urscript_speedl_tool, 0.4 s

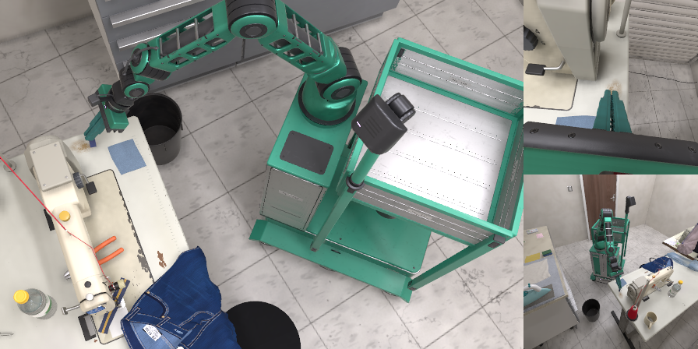R -392 1538 687, -56 80 -22, -35 0 93, 3. Camera 2373, 7 93 35, 100 -7 0

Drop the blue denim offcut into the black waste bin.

speedl(in_tool([0.001, 0.002, -0.003, 0.00, 0.00, 0.00]), a=5)
rq_move(253)
